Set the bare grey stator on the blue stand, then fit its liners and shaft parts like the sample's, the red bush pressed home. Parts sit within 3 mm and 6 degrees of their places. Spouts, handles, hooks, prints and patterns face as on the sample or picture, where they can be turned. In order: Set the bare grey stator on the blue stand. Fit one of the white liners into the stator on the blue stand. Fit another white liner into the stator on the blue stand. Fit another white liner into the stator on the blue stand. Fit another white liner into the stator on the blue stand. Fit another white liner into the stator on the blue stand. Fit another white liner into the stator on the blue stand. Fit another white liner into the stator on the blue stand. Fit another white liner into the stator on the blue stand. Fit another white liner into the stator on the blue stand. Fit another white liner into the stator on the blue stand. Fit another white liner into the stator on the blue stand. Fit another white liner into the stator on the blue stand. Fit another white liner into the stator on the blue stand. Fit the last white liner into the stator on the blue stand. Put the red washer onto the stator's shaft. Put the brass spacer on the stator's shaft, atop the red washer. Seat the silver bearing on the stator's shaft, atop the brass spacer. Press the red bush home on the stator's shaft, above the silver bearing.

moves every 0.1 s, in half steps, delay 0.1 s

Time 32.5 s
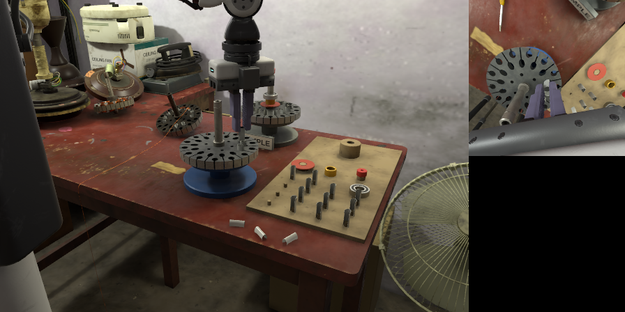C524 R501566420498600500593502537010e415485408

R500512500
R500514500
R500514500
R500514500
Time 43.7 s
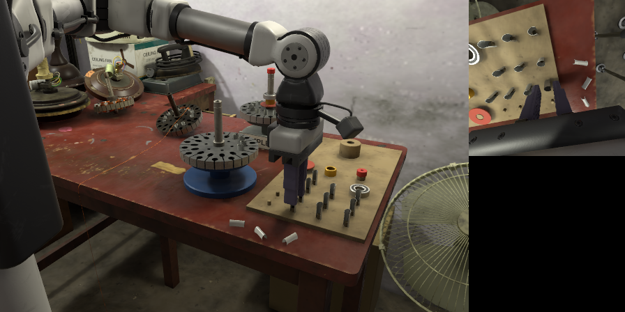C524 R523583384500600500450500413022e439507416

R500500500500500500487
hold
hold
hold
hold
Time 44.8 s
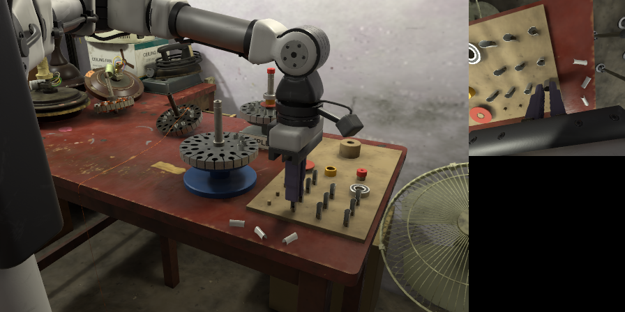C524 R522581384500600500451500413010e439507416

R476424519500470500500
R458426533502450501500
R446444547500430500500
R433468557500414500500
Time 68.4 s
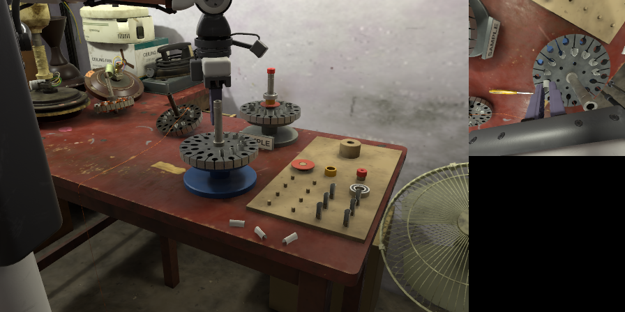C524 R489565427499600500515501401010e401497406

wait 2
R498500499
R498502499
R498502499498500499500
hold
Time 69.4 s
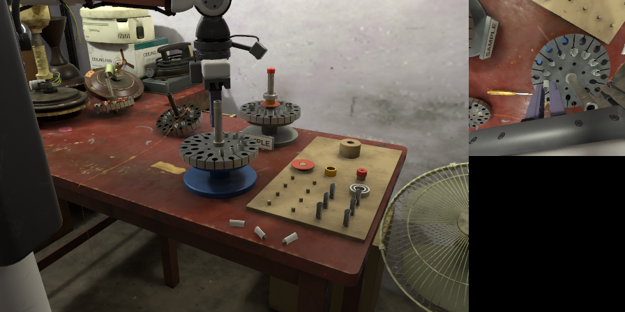C524 R489566427500600500515500401010e401497405

R500510500
R499514502
R500500500
hold
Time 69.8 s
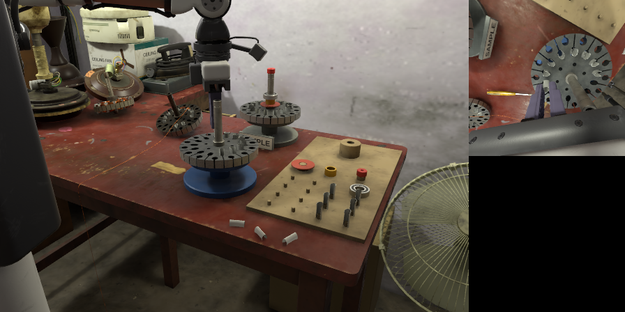C524 R488566427500600500515500401010e401498406

hold
hold
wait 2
R500498500
R500496500
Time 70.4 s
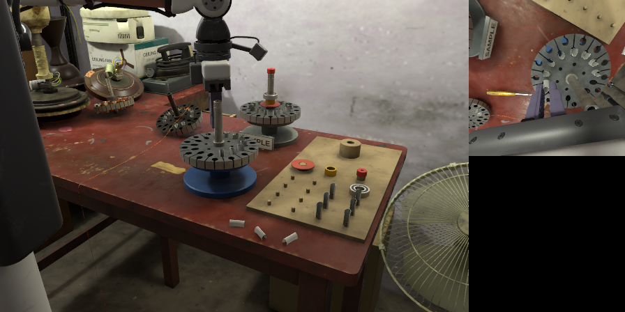C524 R489566427500600500515500401010e401497406

hold
hold
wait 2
R500500500500500503500
hold
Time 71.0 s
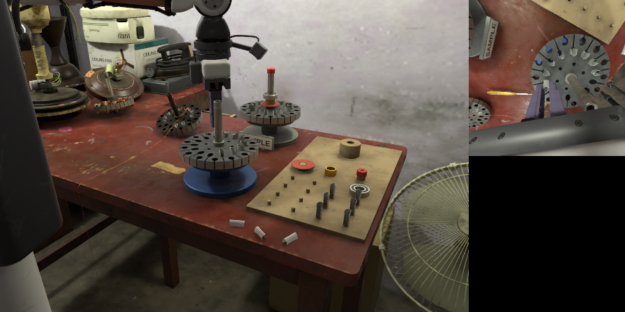C524 R489566427500600500516500401010e401497405

R500500500500500503500
R499500502500500503500
R500500500500500503500
R500502500500500503500
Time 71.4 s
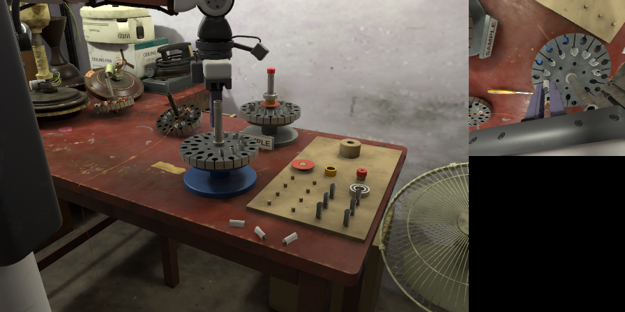C524 R488566427497600500516501401010e402496406

R500504500
R500506500
R501510498
R501510498
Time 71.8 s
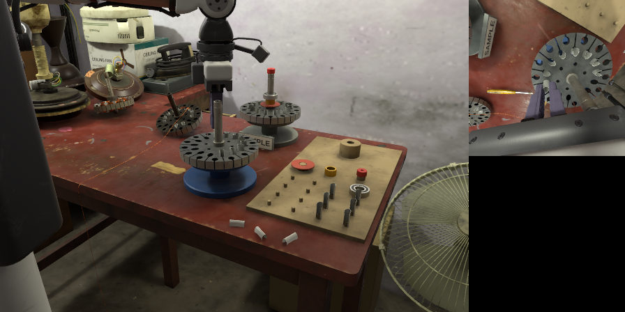C524 R488567427496600500516501401010e403496406

R500512500
R500512500
R500512500
R500514500
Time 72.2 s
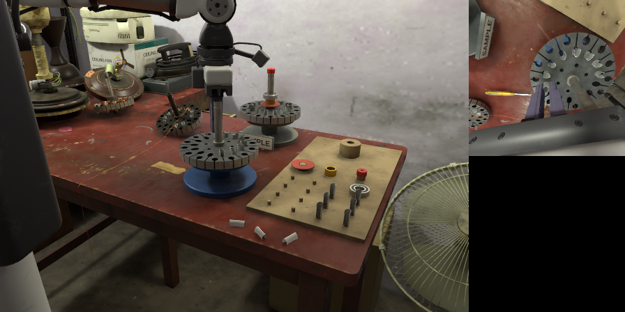C524 R488569427496600500516501401010e403497406

R500514500
R500510500500500500512
R500506500
hold
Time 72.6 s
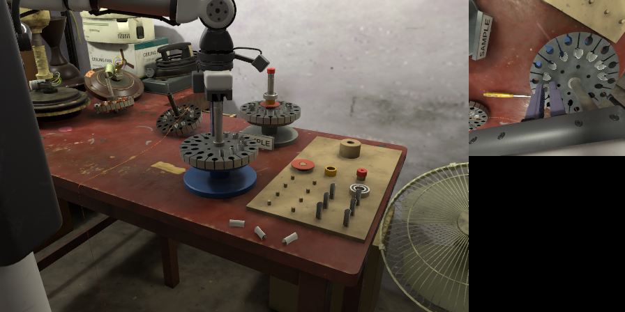C524 R488571427496600500515501401010e403498407

hold
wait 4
R502490501
R503480502
R517482507500506500500
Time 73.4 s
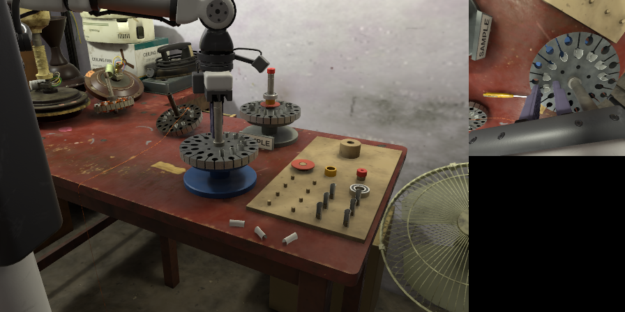C524 R489570427496600500515501401022e403498407

R534492511500512500500
R559498494498518499500
R578500465498524499500
R586502434500530500500
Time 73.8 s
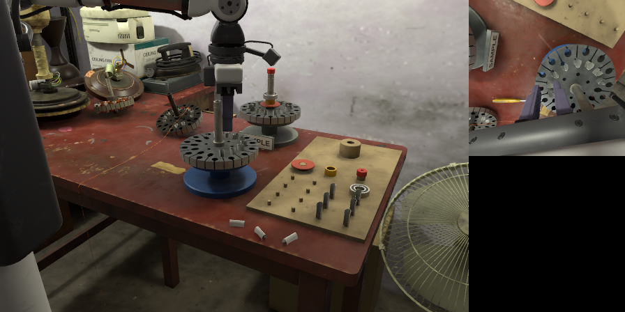C524 R496568427497600500508500400022e409498409

R585508409501534498500
R580518395500536497500
R574526390498538499500
R570534388498536499500
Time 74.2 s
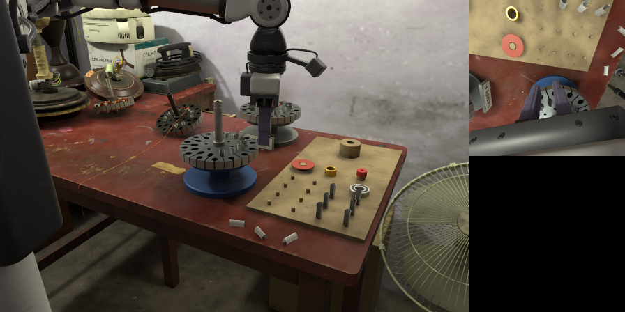C524 R514570410498600501484500401022e425499414

R566536390500534497500
R555534402500530497500
R545532419500526497500
R529524444498518499500
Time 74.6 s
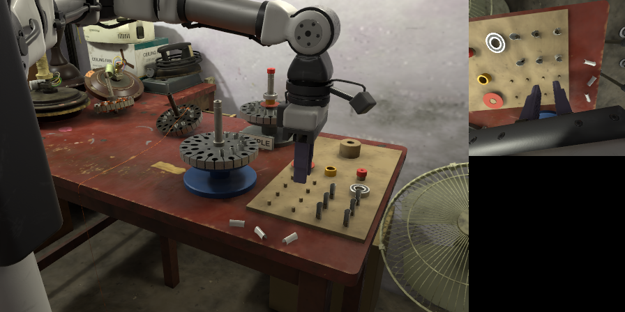C524 R527577387499600501459501409022e444502415

R518514466498512499500
R509506484
hold
R500500500
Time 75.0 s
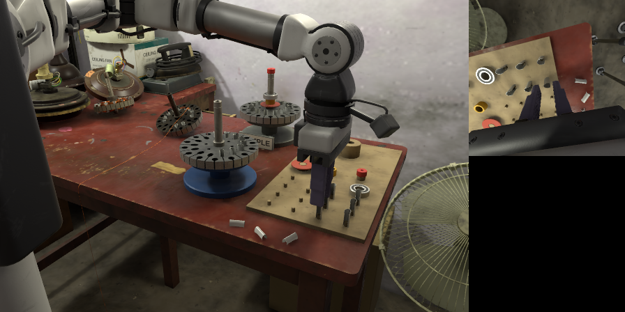C524 R532581378500600501450500413022e451505415

hold
R500502500
R499510502e496514502
R499518502
R499516502
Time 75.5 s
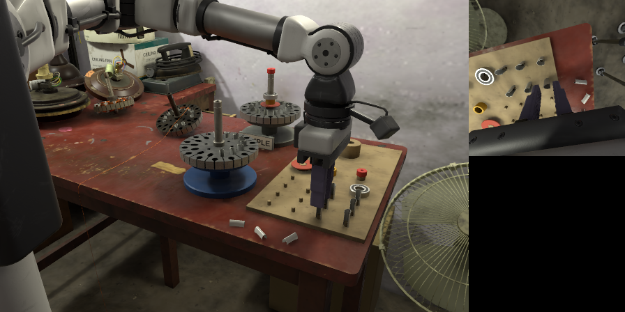C524 R532581378500600500450500413022e451506415

hold
hold
R500500500500500500487
hold
hold
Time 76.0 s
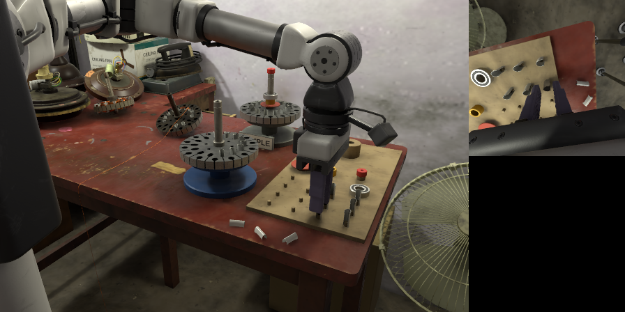C524 R532583379500600500450500413022e451507415

hold
hold
hold
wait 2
R500486500
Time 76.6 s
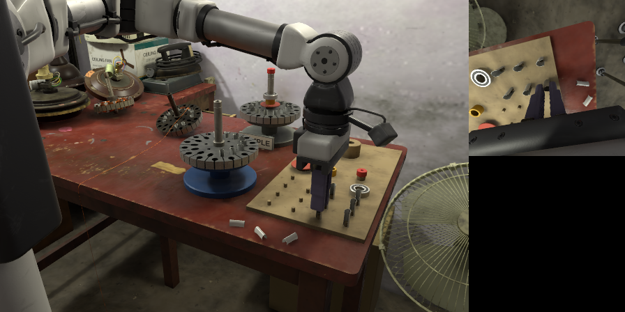C524 R532583379500600500450500413010e451507415

R498468503
R484440508500498500500
R468420516500496500500
R447420528500492500500
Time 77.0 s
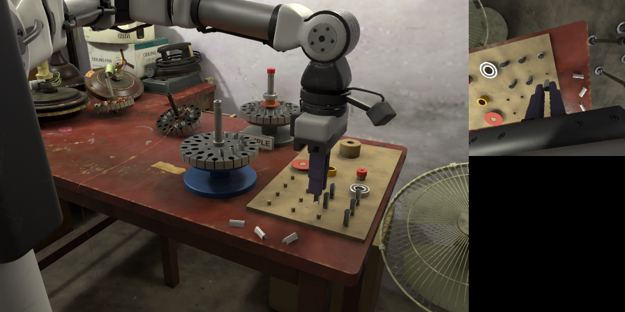C524 R530574380500600500451500413010e449504415

R427434541500490500500
R409460552499486502500
R399482559499486502500
R395496561500486500500
